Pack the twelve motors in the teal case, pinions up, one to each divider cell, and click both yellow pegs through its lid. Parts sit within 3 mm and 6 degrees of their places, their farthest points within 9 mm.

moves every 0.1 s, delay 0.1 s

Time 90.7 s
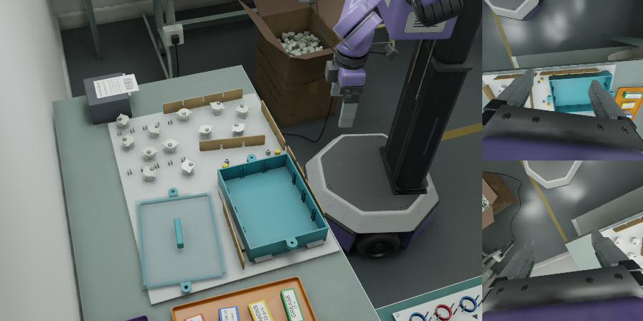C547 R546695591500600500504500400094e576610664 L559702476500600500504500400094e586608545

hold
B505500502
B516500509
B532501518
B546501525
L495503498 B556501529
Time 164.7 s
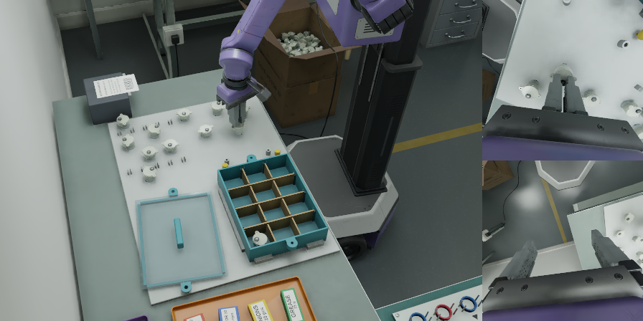C547 R510695598500600500520500402094e529612675 L501744513500600500424500435010e546616514

L516471449500478500500
L519484438500477500500
L520493431500477500500
L520498429500477500500
L521499428499477500500
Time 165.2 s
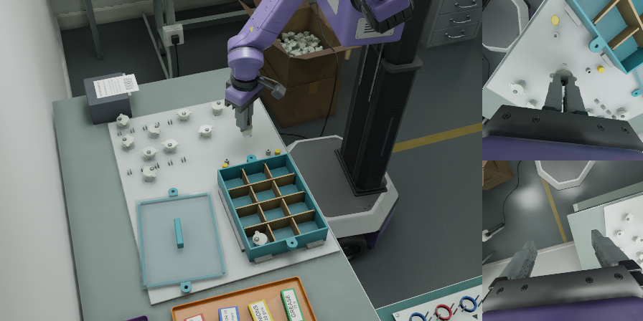C547 R510695598500600500520500402094e529612675 L507735493500600501445501417010e556613505

L522500428499477499500
L522500428499477499500
L522500428499477499500
L521501428499477500500
L521500428499477500500
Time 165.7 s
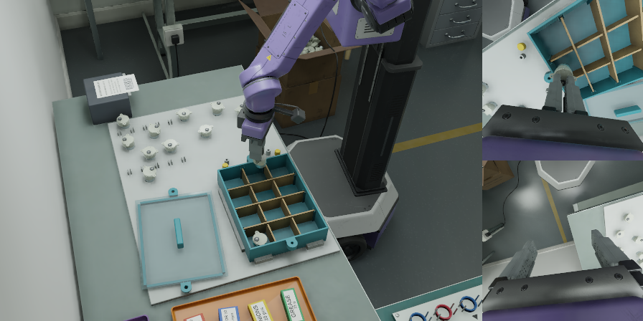C547 R510695598500600500520500402094e529612675 L515735466500600501472501404010e561617494

L521500428499476500500
L521500428499476500500
L521502429500477500500
L520507434500477500500
L518513441500477500500
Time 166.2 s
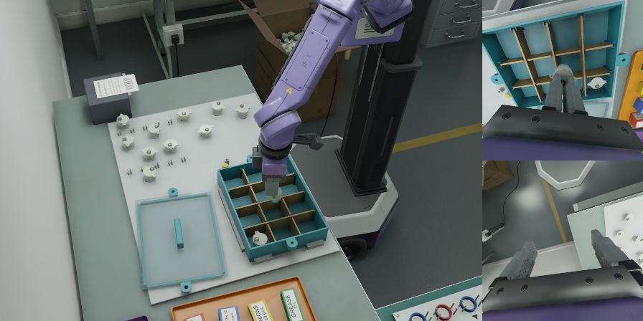C547 R510695598500600500520500402094e529612675 L522735439500600501502501400010e563624483

L513520459499477500500
L508523477499478500500
L503519491499484500500
L501511497499490500500
hold
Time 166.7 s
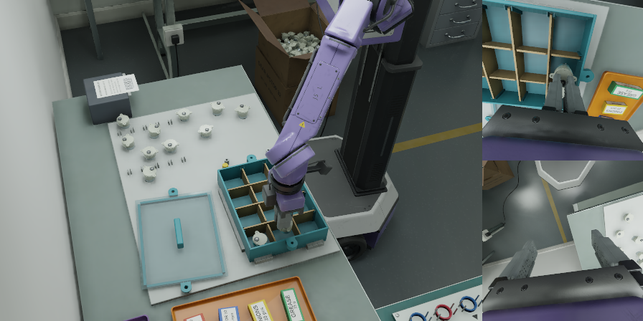C547 R510695598500600500520500402094e529612675 L526742426500600500529500404010e561632478

L500501500
hold
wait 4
L499500501
hold
hold
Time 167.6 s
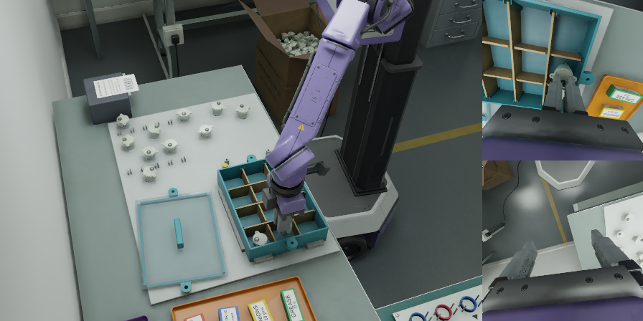C547 R510695598500600500520500402094e529612675 L526743426500600500532500405010e560632478

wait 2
L501506500
L501513500
L501519500
L500519500
L500515500
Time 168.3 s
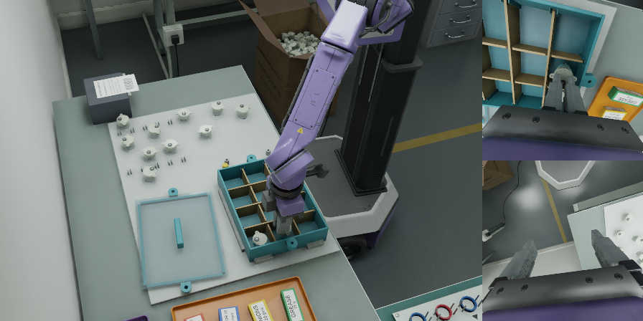C547 R510695598500600500520500402094e529612675 L526747426500600500532500405010e560635477

L500509500500500500512
hold
hold
hold
hold
L500495500
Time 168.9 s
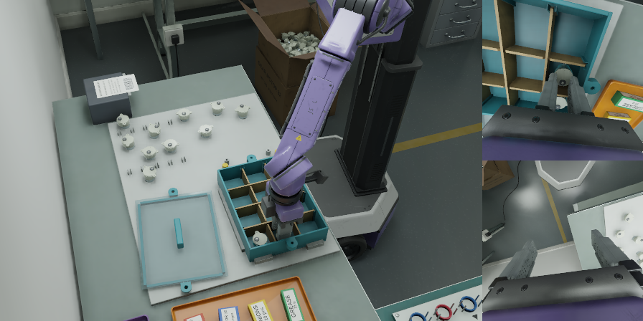C547 R510695598500600500520500402094e529612675 L526750426500600500532500405022e559636476

L500489500
L500482500
L499477502500499500500
L494476512500493500500
L488478523500485500500
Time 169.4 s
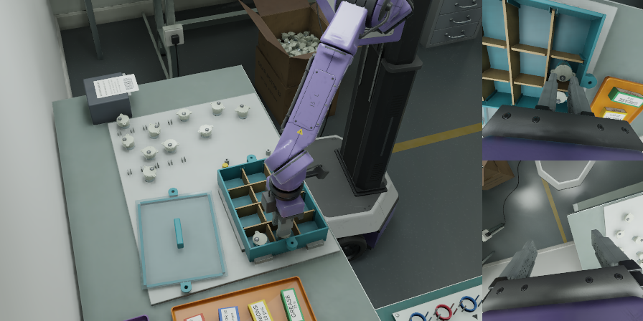C547 R510695598500600500520500402094e529612675 L525743427500600500534500406022e560633478

L482484534500479500500
L478490541500475500500
L476496544500474500500
L476499545501473500500
L476501545501473500500
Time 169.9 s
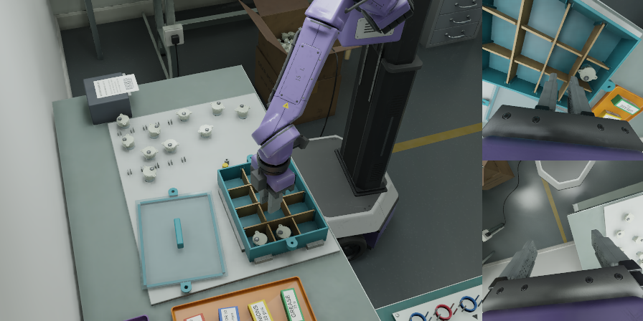C547 R510695598500600500520500402094e529612675 L517740442500600500563500422022e553626489

L476501545501473500500
L476502546500474500500
L476501546500474500500
L476501546500474500500
L476501545501474500500
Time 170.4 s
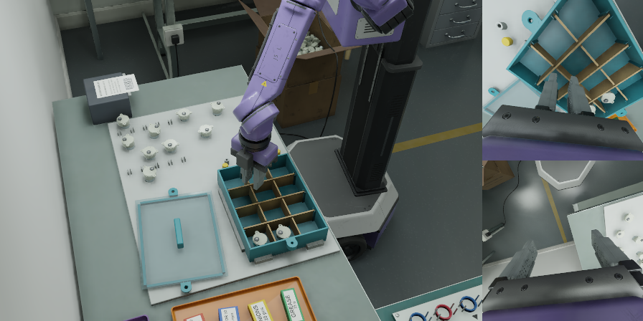C547 R510695598500600500520500402094e529612675 L509740458500600500584500445022e545623502

L476502545501474500500
L476502545501474500500
L476502546500473500500
L476501546500473500500e483503542
L476501546500473500500
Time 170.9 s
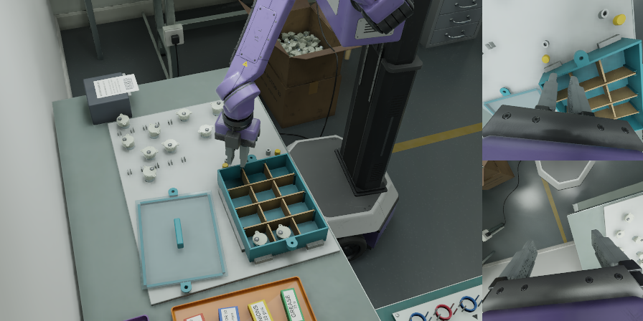C547 R510695598500600500520500402094e529612675 L500741475500600500597500477022e538623516

L476501546500474500500
L476501545500474500500
L476501545500474500500
L476502545501474500500
L476503546501474501500e495505527
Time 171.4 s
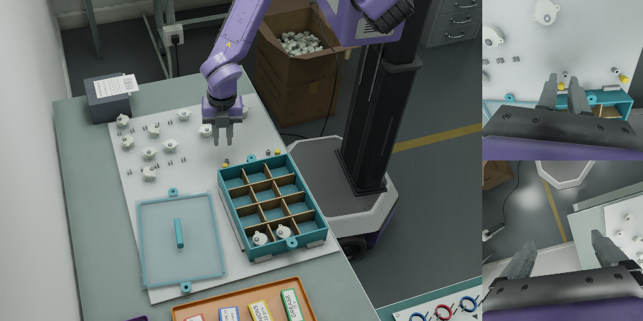C547 R510695598500600500520500402094e529612675 L491741492500600499599500511022e533625532

L476505545501473501500e496505519
L477507544500473500500e497505513
L481512536500473500500e495508508
L485516528500475500500e493509503
L491513517500481500500
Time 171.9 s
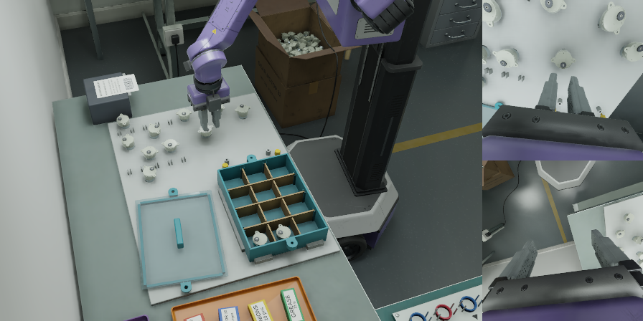C547 R510695598500600500520500402094e529612675 L483744507500600500589500545022e532628537

hold
L498504503
hold
hold
L500500500
L500501500
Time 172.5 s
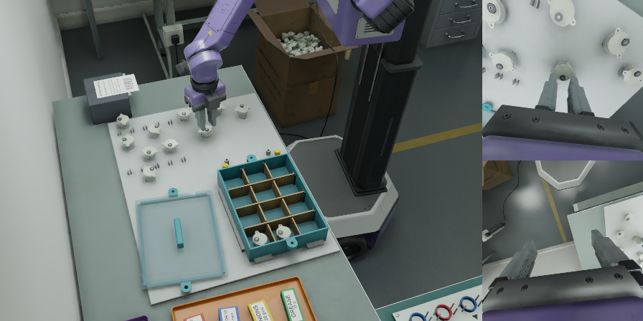C547 R510695598500600500520500402094e529612675 L481747509500600500585500553022e530629537

L500506500e499502493
L500512500e497504489
L500513500
L500511500
hold
L500503500500500501500
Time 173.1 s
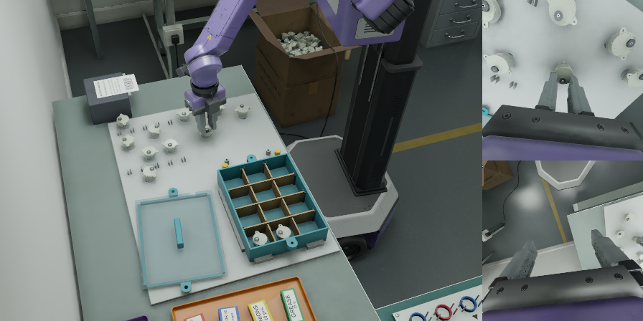C547 R510695598500600500520500402094e529612675 L482750509500600500585500553022e529631534

hold
L500500500500500500478
L500500500500500500500
hold
hold
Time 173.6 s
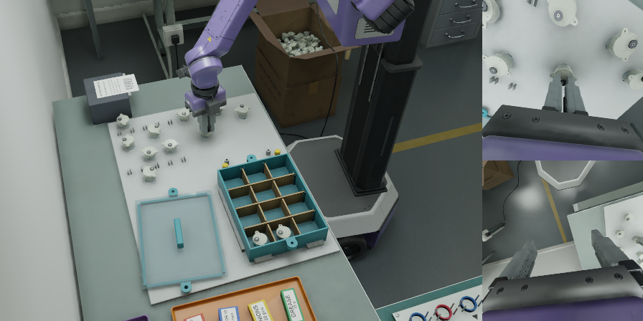C547 R510695598500600500520500402094e529612675 L481751509500600500585500553010e529631534

L500498500500502500500
L500489500500508500500
L501478499500516500500
L505465494500522500500
L511457487500525500500
L520461475500526500500
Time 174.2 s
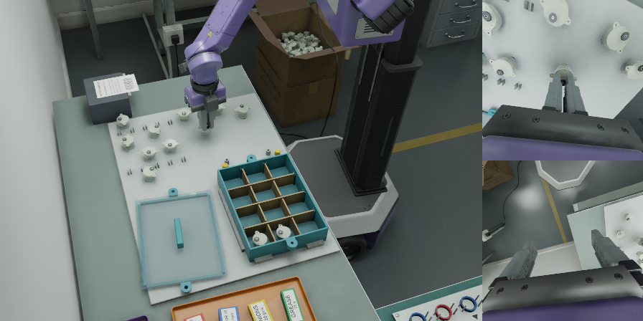C547 R510695598500600500520500402094e529612675 L482744509500600500592500539010e533625533

L528470464500527500500
L533483455500527499500
L536492451500526499500
L538497450500526499500
L539499449500526500500
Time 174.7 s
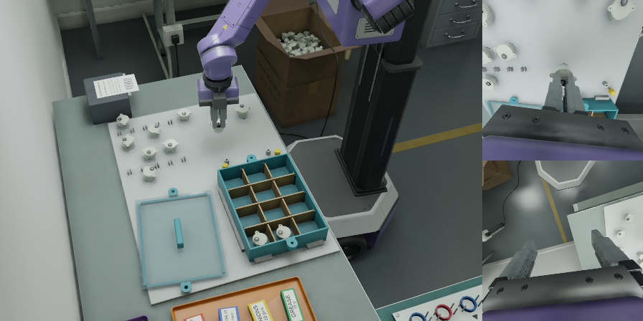C547 R510695598500600500520500402094e529612675 L492735494500600500600500506010e542617520

L539499449500526500500
L539500450500526500500
L539501450500526500500
L539501450500527499500
L539500449500527499500
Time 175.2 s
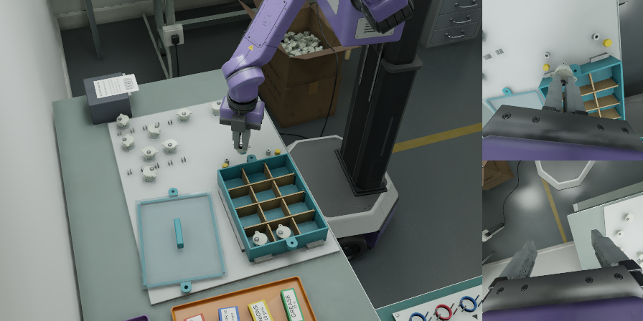C547 R510695598500600500520500402094e529612675 L507735475499600501596501472010e552616504

L539500449500526499500
L539500449499526500500
L539500449499526500500
L539501449499526500500
L539500449500526500500
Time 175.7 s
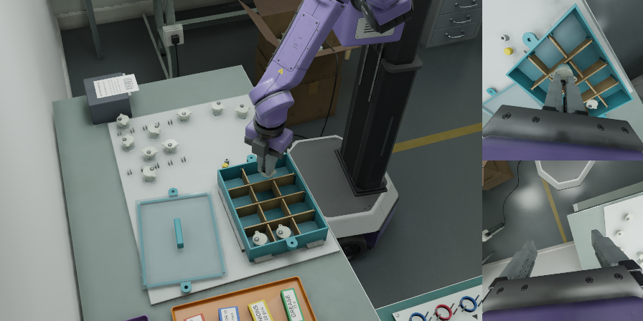C547 R510695598500600500520500402094e529612675 L521735455500600500580501441010e565617491

L539501449500526500500
L539502450500526500500e530514474
L537507453499527499500e519515478
L533513458499527499500e513517480
L523519470499527500500e509519481
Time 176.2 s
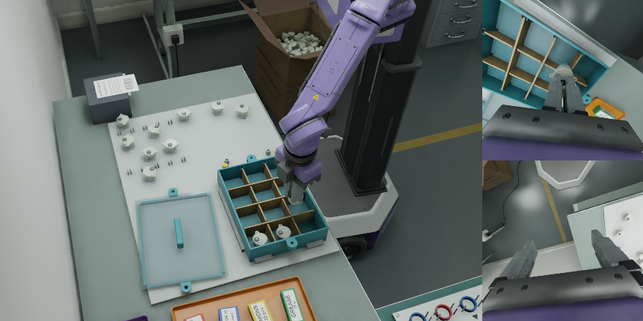C547 R510695598500600500520500402094e529612675 L537736435500600501553501415010e575623480

L513523483500525500500e507519482
L506519493500518500500
L502512498
hold
hold
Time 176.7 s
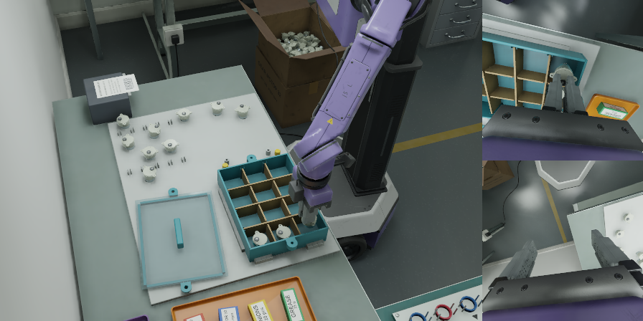C547 R510695598500600500520500402094e529612675 L540743430500600501532501405010e577628476

hold
hold
L500507500
L500514500
L500519500500501500500
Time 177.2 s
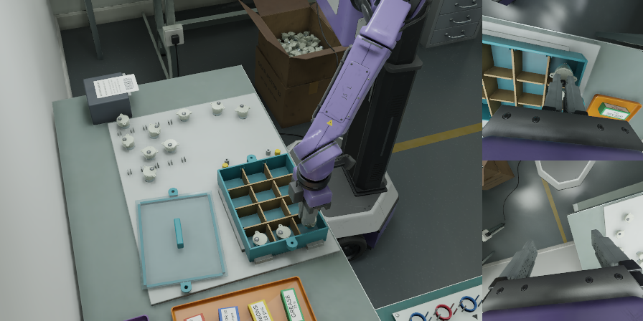C547 R510695598500600500520500402094e529612675 L540744430500600501532500405010e577629475

L500519500
L500515500
L500509500499500500512
hold
hold
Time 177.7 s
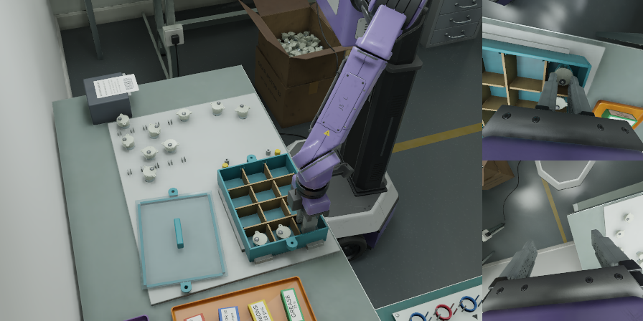C547 R510695598500600500520500402094e529612675 L540750430500600500531500405022e575632473

hold
hold
L500495500
L500489500
L500482501
L497477502500501500500
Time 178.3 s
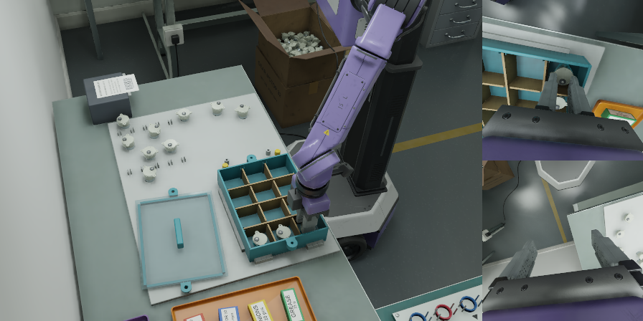C547 R510695598500600500520500402094e529612675 L540748430500600500531500405022e575630474

L484476508500506500500
L468477515500512500500
L451484523500518500500
L441492528501520500500
L435497530501521500500
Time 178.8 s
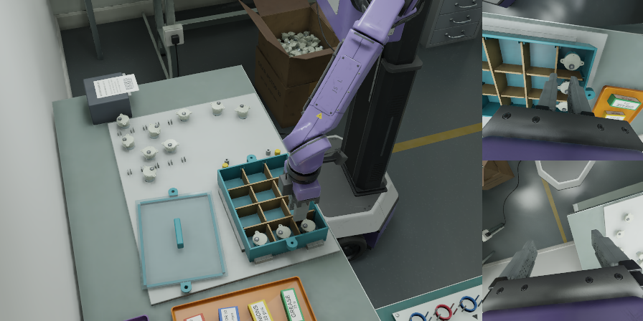C547 R510695598500600500520500402094e529612675 L528740436500600500517500401022e572627478

L434500531501521500500
L433501532500522500500
L433502532500522500500
L433502533500522501500
L433502533500521501500
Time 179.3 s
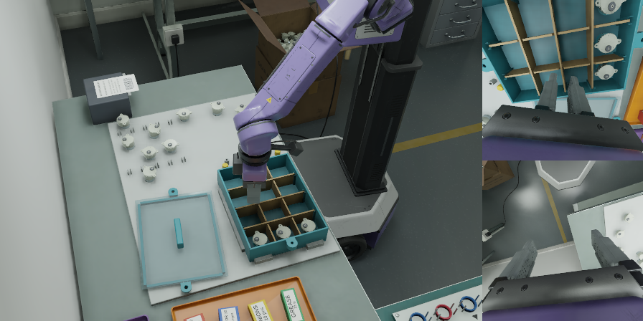C547 R510695598500600500520500402094e529612675 L503740448501600500489500401022e558631481

L433502532500521501500
L433502532500521501500
L432502532500522501500
L433502533500522501500
L433502533500522501500
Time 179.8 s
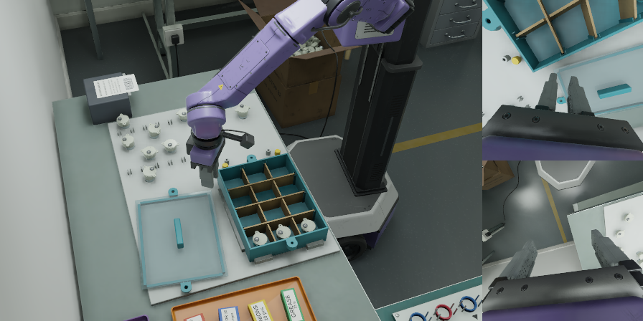C547 R510695598500600500520500402094e529612675 L480741459501600500464500407022e543640486

L433502532500521500500
L434504531500521500500
L439508529500521500500
L452514524501521501500
L467517517501520501500
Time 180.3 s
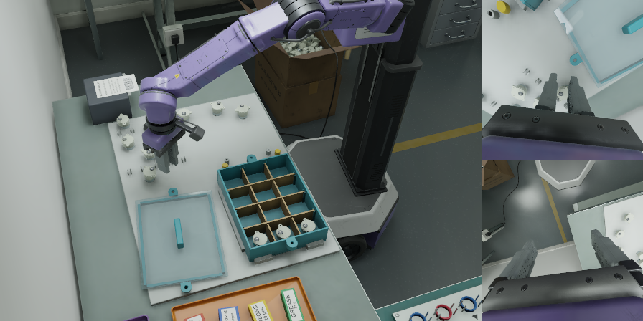C547 R510695598500600500520500402094e529612675 L456742470501600500440500420022e528658496

L481514509500515501500
hold
hold
hold
hold
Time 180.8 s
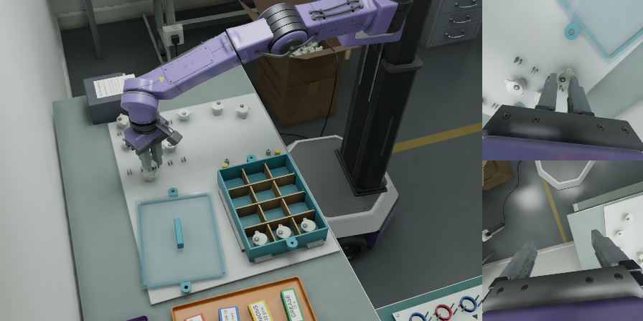C547 R510695598500600500520500402094e529612675 L449747474500600500428500431022e525666499

hold
hold
hold
L501500499
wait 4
L500506500
L500512500
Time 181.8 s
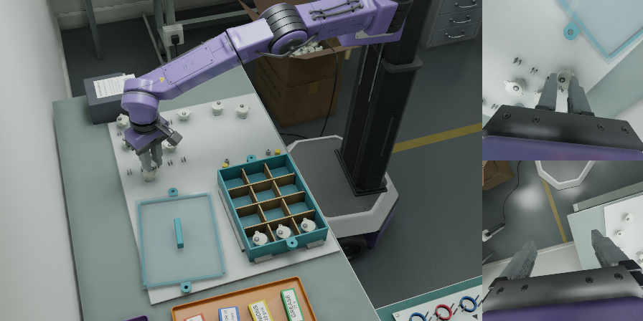C547 R510695598500600500520500402094e529612675 L449747473500600500428500431022e525666499

L500514500501501500500
L500512500
hold
L500503501500500500500
hold
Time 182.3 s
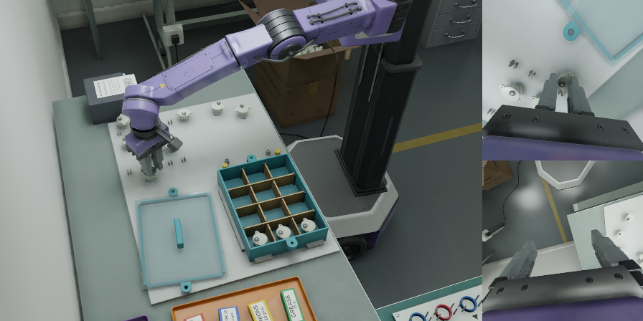C547 R510695598500600500520500402094e529612675 L449751473500600500427501431022e525670499

L500500500500500500478
hold
L500500500500500500500
hold
L500498500500498500500
L500489500500492500500
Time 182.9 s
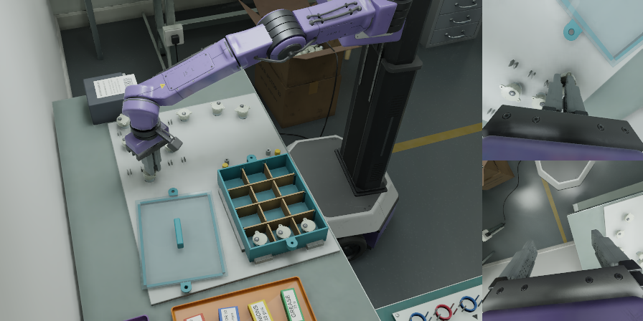C547 R510695598500600500520500402094e529612675 L449751474500600500427500431009e525670499

L500479500500484500500
L501472499500477500500
L504470498500474500500
L508471495500473500500
L512474493500473500500
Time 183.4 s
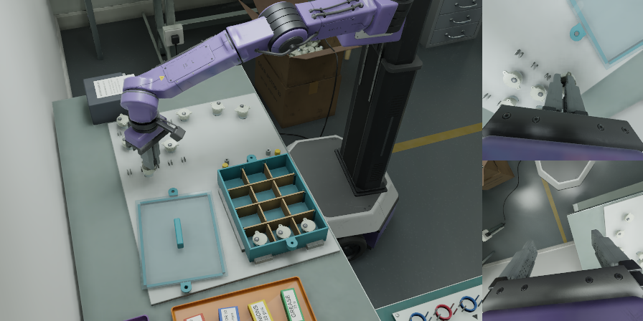C547 R510695598500600500520500402094e529612675 L450742473500600500448500415009e526662498

L517478490500473500500
L520483488500473500500
L523488486500473500500
L524492485500473500500
L525495484500473499500
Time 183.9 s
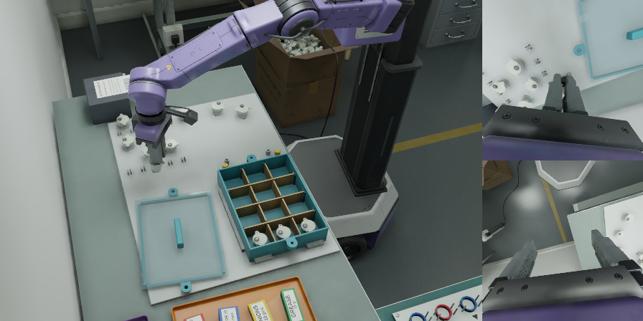C547 R510695598500600500520500402094e529612675 L456736469500600500477500403009e531650495

L526498484500473499500
L526499484500473500500e514483490
L526499484500474500500e515484490
L526499484500474500500
L526499484500473500500
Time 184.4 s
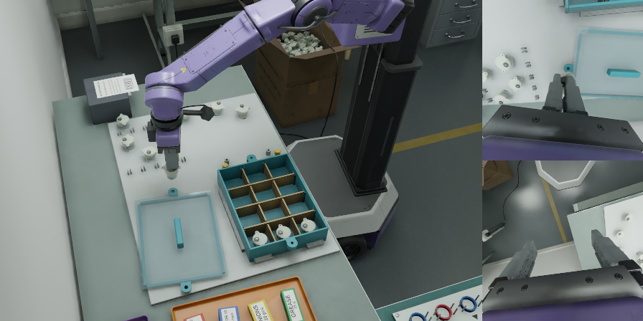C547 R510695598500600500520500402094e529612675 L467735462500600500516500401009e536643492

L526500484500473500500
L526500484500473500500
L526500484500473500500
L526500484500473499500
L525499483500473499500
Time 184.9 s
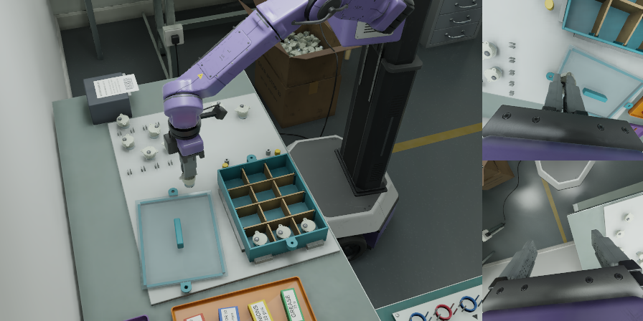C547 R510695598500600500520500402094e529612675 L475735457500600500546500411009e541638490

L525499483500473500500
L526500484500473500500
L526500484500473500500
L526500484500474500500
L526500484500473500500
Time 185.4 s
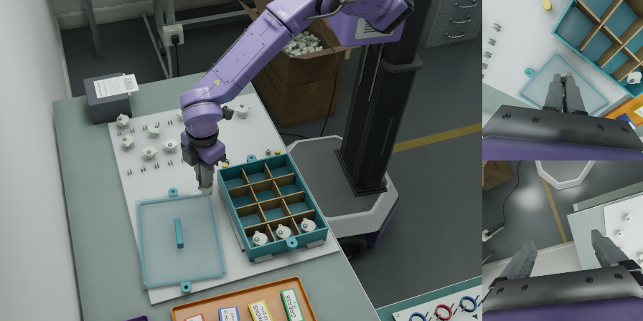C547 R510695598500600500520500402094e529612675 L485735450500600500574500433009e544634489

L526500483500473500500
L526500484500473500500
L525499483500473500500
L526500484500474499500
L525500484500473500500
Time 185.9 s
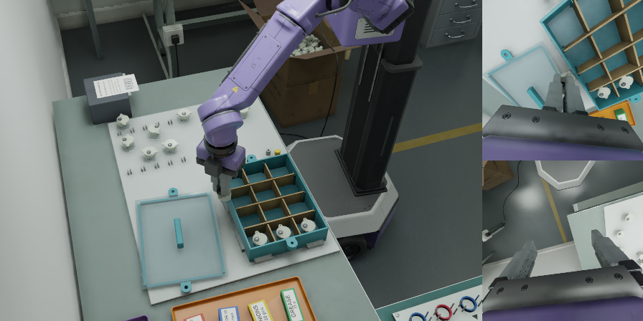C547 R510695598500600500520500402094e529612675 L495735444500600500593500463009e547632488

L526500484500473500500
L526501484500473500500
L525502484500473500500
L521508487500473499500
L516514490500473500500
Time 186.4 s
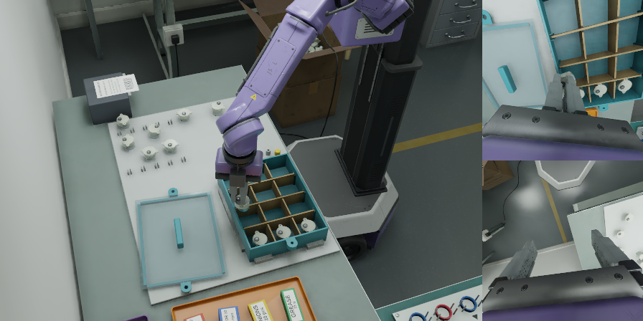C547 R510695598500600500520500402094e529612675 L505736437500600500600500501009e549630488

L510519493500474500500
L505521496499475500500
L503517498499481500500
L501510500
L501504501500495500500
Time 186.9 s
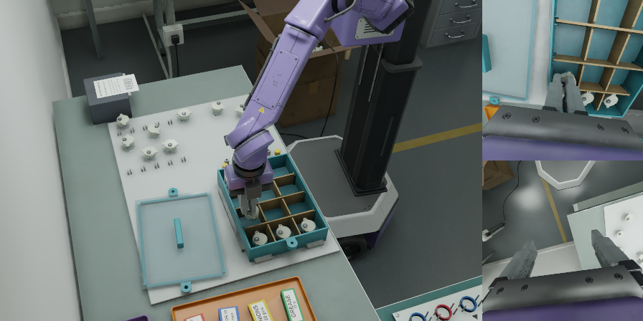C547 R510695598500600500520500402094e529612675 L507743435500600500595500530009e546634487

L500501501
hold
hold
L500507500
L500514501
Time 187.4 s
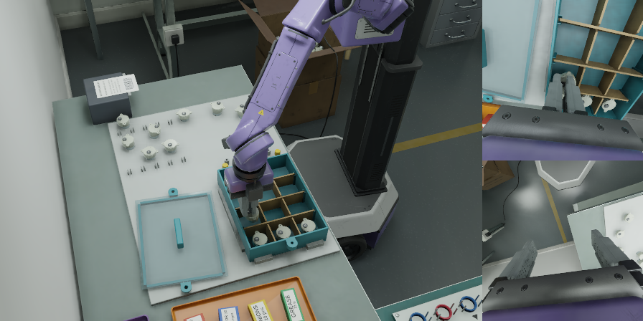C547 R510695598500600500520500402094e529612675 L507743436500600500595500531009e546634487

L500519501
L500519501
L500515500
L500509500500500500510
L500504500
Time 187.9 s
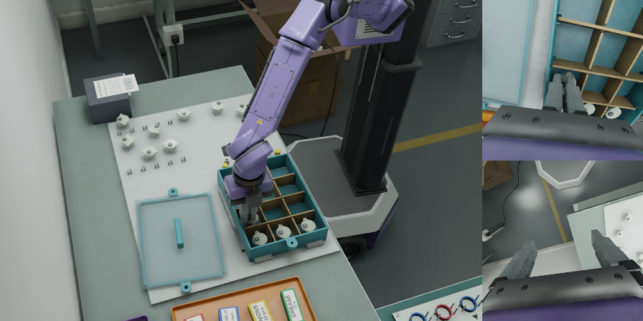C547 R510695598500600500520500402094e529612675 L507749436500600500595500531018e545638486

hold
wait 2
L500495500
L500489500
L500482500
L498477503
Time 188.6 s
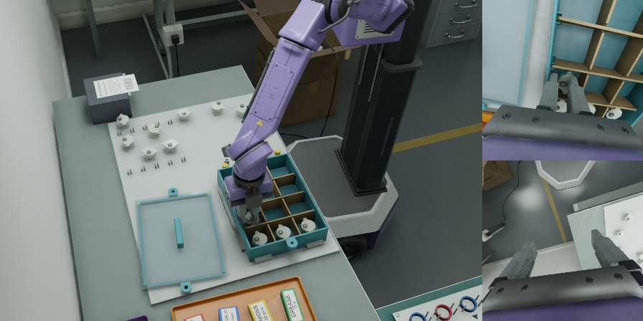C547 R510695598500600500520500402094e529612675 L507748436500600500595500531019e545637486

L489476514500502500500
L478478527500505500500
L466484540500507500500
L459491549500508500500
L455497554500508500500
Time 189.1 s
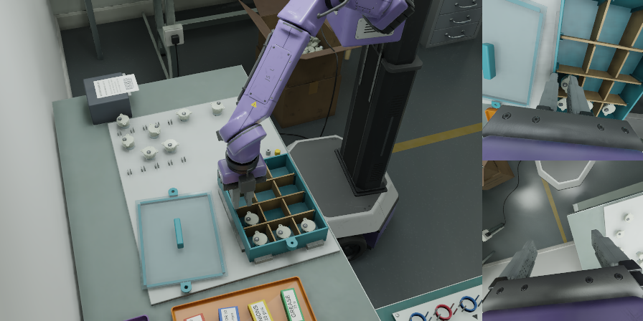C547 R510695598500600500520500402094e529612675 L501740443500600500596500527019e543632493

L453501556500508500503
L453502557500508500500
L453503557501508500500
L453502557501508500500
L453503557501509500500
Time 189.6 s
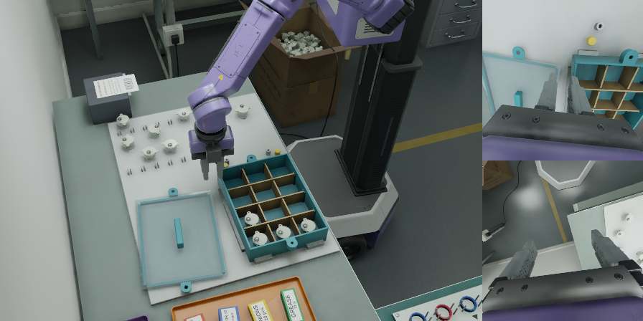C547 R510695598500600500520500402094e529612675 L483740464500600500599500517022e534633505

L453502557500509500500
L453503556500509500500
L454505555500508501500
L458509551500508501500
L467514541500508501500
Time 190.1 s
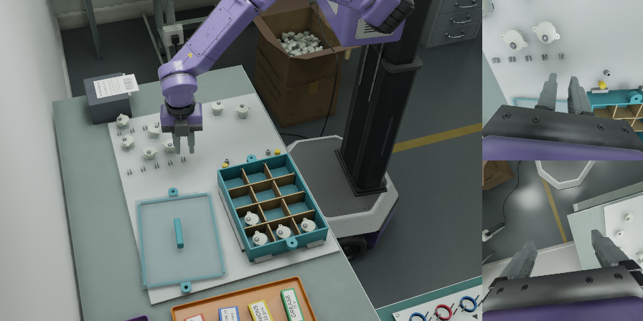C547 R510695598500600500520500402094e529612675 L466742486500600500600500505022e527639516

L477517528500508500500
L487514516501506500500
hold
hold
hold
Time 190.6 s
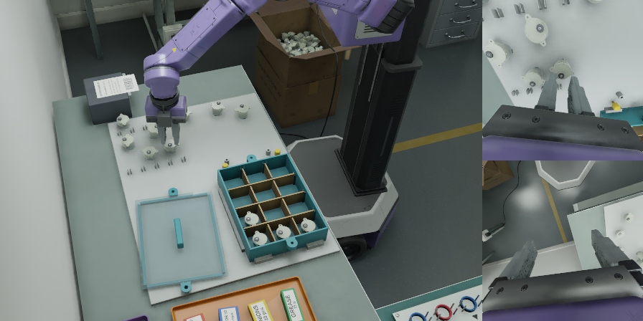C547 R510695598500600500520500402094e529612675 L458747495500600500600500497022e524644518

hold
L500506501
L499512501
L499514500
L500511500
L500506500
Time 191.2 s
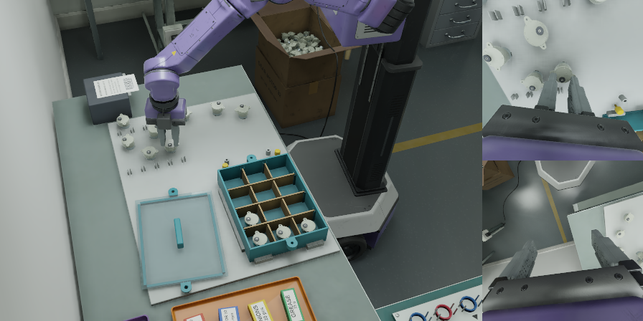C547 R510695598500600500520500402094e529612675 L458750495500600500600500497022e523647518

hold
hold
L500501500499500500478
hold
hold
